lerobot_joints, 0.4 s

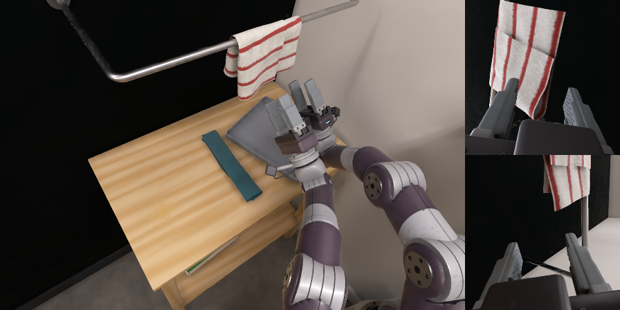R joints 29 28 55 54 -27 -104 -78, 594 -369 320, 64 16 75, -77 8 64, 53. L joints -54 50 30 37 44 -82 -132, 560 -246 341, 82 4 57, 57 -10 -81, 55. Torso joints 645. Base. Camera 247 152 785, 45 -40 -80, -58 -81 8
{"right_j1.pos": 28.6, "right_j2.pos": 28.2, "right_j3.pos": 55.3, "right_j4.pos": 54.4, "right_j5.pos": -27.3, "right_j6.pos": -103.6, "right_j7.pos": -77.8, "right_grip.pos": 57, "left_j1.pos": -54.5, "left_j2.pos": 50.2, "left_j3.pos": 29.5, "left_j4.pos": 36.7, "left_j5.pos": 44.1, "left_j6.pos": -81.9, "left_j7.pos": -132.4, "left_grip.pos": 59, "t1.pos": 645.3, "forward.pos": 0.0, "left.pos": 0.0, "turn_left.pos": 0.0}

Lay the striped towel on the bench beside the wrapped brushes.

{"right_j1.pos": 29.5, "right_j2.pos": 31.1, "right_j3.pos": 53.8, "right_j4.pos": 50.9, "right_j5.pos": -27.5, "right_j6.pos": -104.9, "right_j7.pos": -79.5, "right_grip.pos": 57, "left_j1.pos": -55.1, "left_j2.pos": 58.3, "left_j3.pos": 19.9, "left_j4.pos": 34.9, "left_j5.pos": 45.3, "left_j6.pos": -82.0, "left_j7.pos": -134.1, "left_grip.pos": 59, "t1.pos": 645.3, "forward.pos": 0.0, "left.pos": 0.0, "turn_left.pos": 0.0}
